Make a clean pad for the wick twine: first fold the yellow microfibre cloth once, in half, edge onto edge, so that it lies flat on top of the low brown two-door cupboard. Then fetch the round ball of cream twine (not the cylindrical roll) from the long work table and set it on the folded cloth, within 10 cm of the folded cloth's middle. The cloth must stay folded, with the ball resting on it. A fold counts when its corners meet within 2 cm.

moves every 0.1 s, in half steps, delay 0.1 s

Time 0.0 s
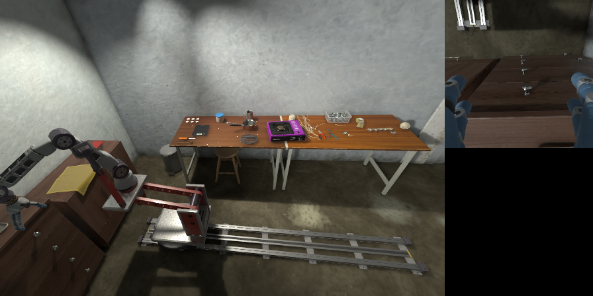C539 R189735406500600500487499401126t518426647i518574647m482574647r482426647e248647476

hold
R497500516500502500500t500504500i500496500m500496500r500504500
R490500542500504500500t500505500i500495500m500495500r500505500
R485500567500506500500
R483500585500506500500t500504501i500494502m500494502r500506502
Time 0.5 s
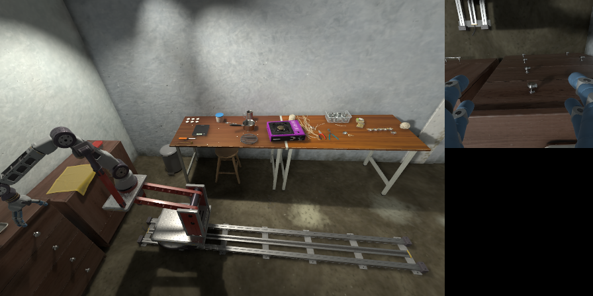C539 R187736413500600499485499401123t518430647i518569647m482569647r482431647e249646478

R480498595500506500500t500513503i500481504m500481504r500519504
R478500597500506500500t500501500i500500499m500500499r500500499
R480502597502506500500t500504501i500492501m500492501r500508501
R480500597502506500500t500493498i500510497m500510497r500490497
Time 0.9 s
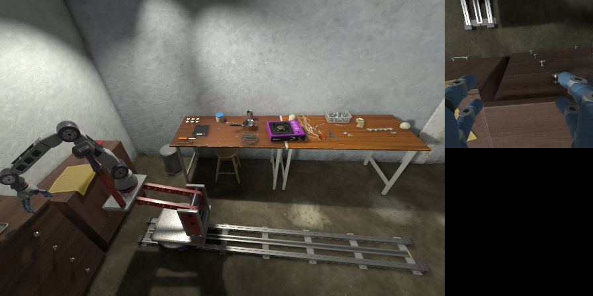C539 R183736433500600499480499402108t518437648i518560649m482560649r482440649e252642489

R478500595502506500500
R478502595500506500500
R478506595500506500500
R474508593502506500500
